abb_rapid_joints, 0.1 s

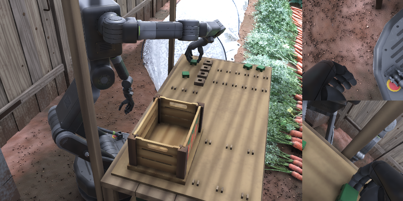R joints 86 14 -107 46 134 -88 -115, 507 -92 895, 0 0 -100, -78 63 0, 31, tips 16 25 124, 20 71 125, 4 71 125, -12 65 121, -27 67 109. L joints 23 20 -98 34 66 -25 29, 171 251 410, -65 5 -76, -76 8 65, 42, tips 15 -18 125, 21 -75 125, 4 -75 125, -12 -76 122, -27 -78 109. Torso joints 325. Base. Camera -329 -1367 1672, 33 75 -57, 91 -41 -1
T_ROB_R: MoveAbsJ [86.3,13.7,-106.6,45.9,133.6,-88.1,-115.0], vmax, fine, tool0;
T_ROB_R: g_MoveTo 30.8;
T_ROB_R: Set_thumb [15.6,25.1,124.0];
T_ROB_R: Set_index [20.5,70.8,125.0];
T_ROB_R: Set_middle [3.6,70.9,125.3];
T_ROB_R: Set_ring [-12.2,64.9,121.2];
T_ROB_R: Set_little [-27.5,67.3,109.0];
T_ROB_L: MoveAbsJ [22.7,20.0,-97.7,34.0,65.5,-24.5,29.1], vmax, fine, tool0;
T_ROB_L: g_MoveTo 41.7;
T_ROB_L: Set_thumb [15.1,-18.3,124.5];
T_ROB_L: Set_index [21.0,-74.7,125.2];
T_ROB_L: Set_middle [4.1,-75.3,125.3];
T_ROB_L: Set_ring [-12.4,-75.9,121.7];
T_ROB_L: Set_little [-27.3,-77.7,109.0];
Set_torso [324.7];
Set_base [0.0,0.0,0.0];

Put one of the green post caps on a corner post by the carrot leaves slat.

T_ROB_R: MoveAbsJ [86.4,14.3,-106.6,47.0,133.5,-87.7,-114.7], vmax, fine, tool0;
T_ROB_R: g_MoveTo 15.8;
T_ROB_R: Set_thumb [16.3,43.5,118.9];
T_ROB_R: Set_index [21.0,59.4,122.4];
T_ROB_R: Set_middle [3.9,63.6,123.3];
T_ROB_R: Set_ring [-12.2,65.6,121.3];
T_ROB_R: Set_little [-27.4,66.9,109.0];
T_ROB_L: g_MoveTo 41.5;
T_ROB_L: Set_thumb [14.7,-18.3,124.0];
T_ROB_L: Set_index [20.9,-74.9,125.2];
T_ROB_L: Set_middle [4.1,-75.2,125.4];
T_ROB_L: Set_ring [-12.4,-75.7,121.7];
T_ROB_L: Set_little [-27.0,-77.3,108.9];
Set_base [-0.2,0.0,0.0];
